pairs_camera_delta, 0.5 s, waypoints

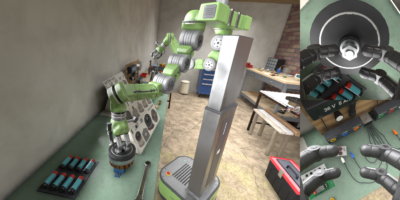R 40 -425 1563, -56 56 61, 58 -26 77, 27, tips 18 -21 131, 18 21 130, -18 21 131, -18 -22 131. L -138 211 684, -7 93 36, 55 34 -77, 28, tips 19 22 131, 18 -22 131, -18 -21 130, -18 22 130. Base. Camera 564, 8 -93 -36

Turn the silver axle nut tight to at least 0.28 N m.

R: position x=+0 y=+0 z=+0 rotation rx=+0.1 ry=+0.0 rz=+0.0 index index_x=+0 index_y=+0 index_z=+0 middle middle_x=+0 middle_y=+0 middle_z=-1 ring ring_x=+0 ring_y=+0 ring_z=+0 | L: position x=+17 y=+4 z=-7 rotation rx=+4.6 ry=-61.5 rz=-23.7 grip=+1 thumb thumb_x=+0 thumb_y=+0 thumb_z=+1 index index_x=+0 index_y=-1 index_z=+0 middle middle_x=+0 middle_y=+0 middle_z=+0 ring ring_x=+0 ring_y=+0 ring_z=+0 | base forward=+0 left=+0 turn_left=+0.0
